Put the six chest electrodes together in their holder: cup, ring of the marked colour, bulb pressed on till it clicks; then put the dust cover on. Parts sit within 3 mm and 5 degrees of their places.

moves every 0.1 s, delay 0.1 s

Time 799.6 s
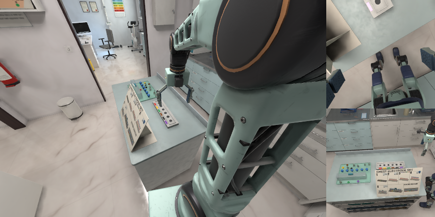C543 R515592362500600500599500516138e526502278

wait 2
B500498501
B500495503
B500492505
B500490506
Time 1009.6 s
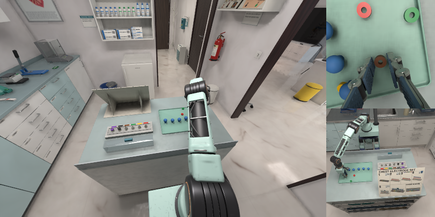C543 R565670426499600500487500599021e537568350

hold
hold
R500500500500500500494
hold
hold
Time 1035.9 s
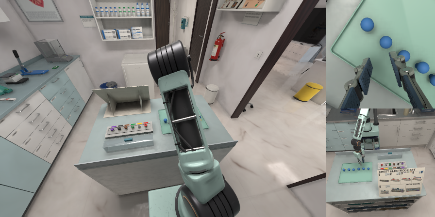C543 R524651393496600508551495586037e505527322

R551505508502518502500
R552505508502519503500
R551506507501519503500e524511515
R551506507501518503500e523513515
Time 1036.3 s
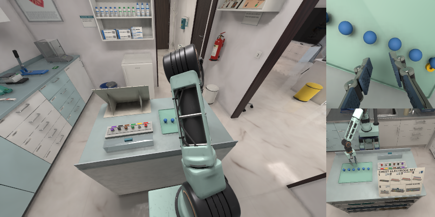C543 R547653396495599512574496568037e516530328

R552506507501517503500e526515515
R553506508502516503500e529516515
R546508507502512502500
R534509505501506501500
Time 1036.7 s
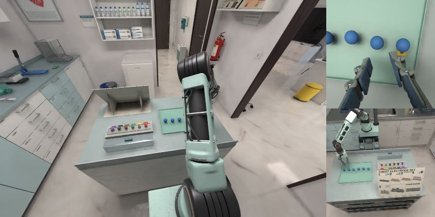C543 R570656400493599514589500546037e527537335

R519507503500502500500
R507503501
hold
hold
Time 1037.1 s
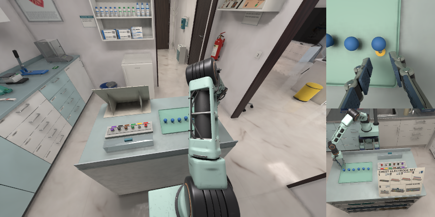C543 R579659401493599515591501541037e534542338

R500507501500500499495
R500515503
R499521504500500500500
R499522503
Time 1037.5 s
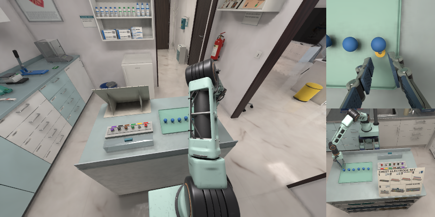C543 R579662402494599515591500541032e534543339

R498518502
R499511502
hold
R500501500
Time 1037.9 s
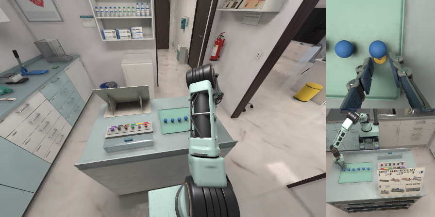C543 R579669403493599515591500541032e536548342

R499500500500500500484
hold
R500500500
hold
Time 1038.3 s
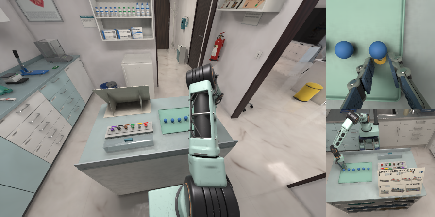C543 R579669403493599515591500541025e536548342

hold
hold
R500500500500500500493
R500500500500500500504
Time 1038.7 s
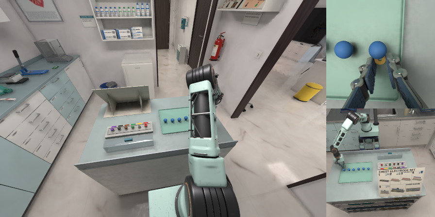C543 R579669403493599515591500541021e536548342

hold
hold
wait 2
R501500496
R502499492
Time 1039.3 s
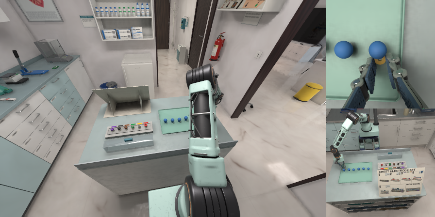C543 R579669403493599515591500541021e536548342

R503499489
R503497490
R499489493
R492481496500499500500e489487493
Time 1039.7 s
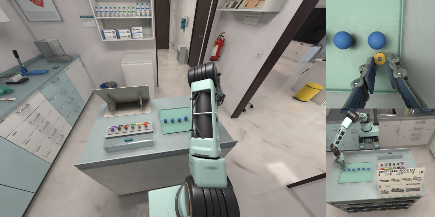C543 R580668399493599515591500541021e536545340

R474478497500496500500e479483490
R457481495499493499500
R449485494499488499500
R446487493498483499500
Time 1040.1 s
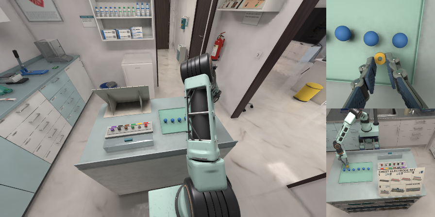C543 R567660397493599515588499548021e529537335

R446490493498481499500
R446492494498481500500e476489486
R446492494499481500500e477491487
R446493493499481500500e479491486
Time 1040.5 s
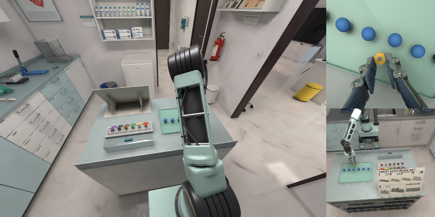C543 R543655393491599511571499571021e518530328

R445493493499481500500e481492487
R445493493499482500500e482494487
R445493493499482501500e482495488
R445493493499481501500
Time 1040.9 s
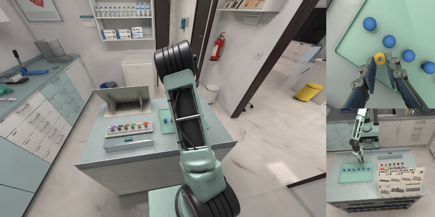C543 R519652390489599507548499588021e509526322

R445493494499481501500
R445493494500481501500
R445493493500481501500
R445493493500481502500e484501493
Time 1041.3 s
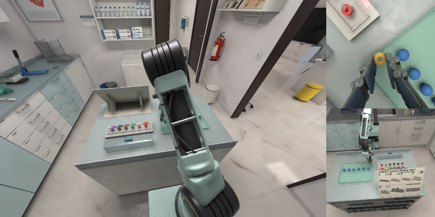C543 R495649387487599503521500598021e502525317

R445493493500481502500
R445494494500482502500
R446495493500484502500
R449497494500488502500
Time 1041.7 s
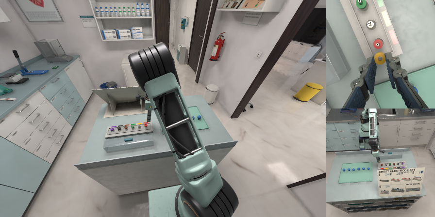C543 R471646384485599499493500600020e495526315

R460501495500493501500
R474505497500497501500
R488504499
hold
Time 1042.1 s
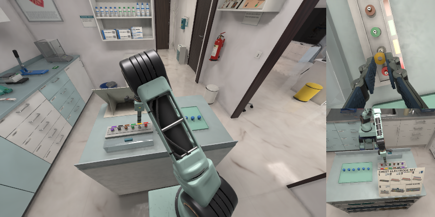C543 R456647382484599497484501599021e489529315

R500500500
hold
R500501500
R500508499501500499500e494504499
R500515499e491507501
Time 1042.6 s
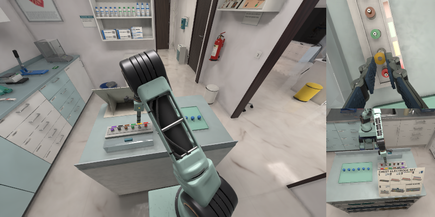C543 R456647382483599497484500599020e489530315

R500518499500500499500e493508504
R500515500e497507505
R500511501
R500508500
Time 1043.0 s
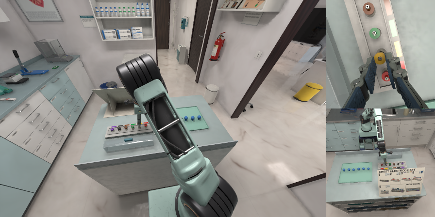C543 R455654382485599497484500599020e486533316

R500508500
R501510500
R500510500
R500509500
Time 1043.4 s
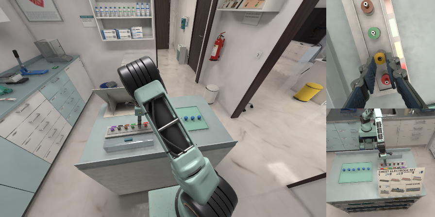C543 R456658382485599498484500599020e486534318

R500506500
R500503500
hold
R500501500
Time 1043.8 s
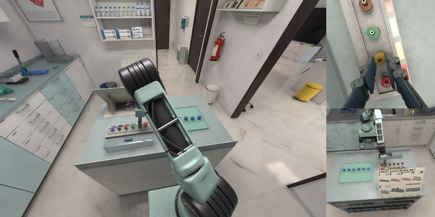C543 R456660382485599498484500599020e486536319

hold
hold
R500501500500500500514
R500501500500500500512
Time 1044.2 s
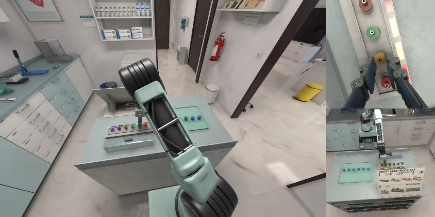C543 R456660382484599498484500599020e486536319

hold
hold
R500494500
R500484500
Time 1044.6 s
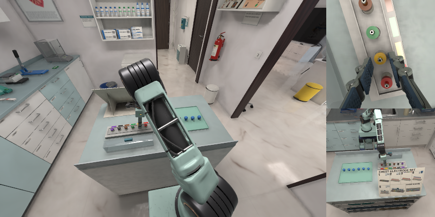C543 R456661382484599498484500599033e486536319

R509480503500500499500
R525485509500500498500
R540492515501500497519
R549497518501500496500e511499508
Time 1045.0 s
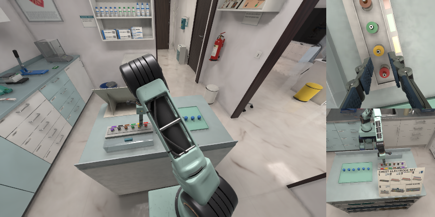C543 R460654384486599498484500599033e489532318

R552500518500500494500
R552501518500500494500
R553502519501501494500
R554502520501501494500
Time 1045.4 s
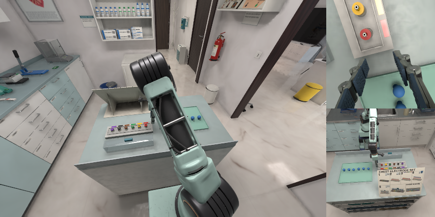C543 R482654391493600499484500599052e494533322

R546504517501500495500
R533506512501500497500e506507509
R520505507
R508502502500500499500
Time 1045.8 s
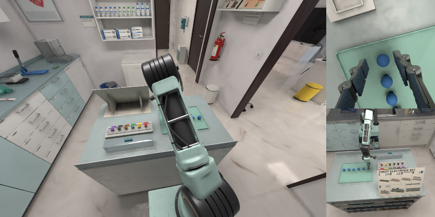C543 R502655399499600500485500599052e499536327

hold
hold
hold
R501507498500496500500
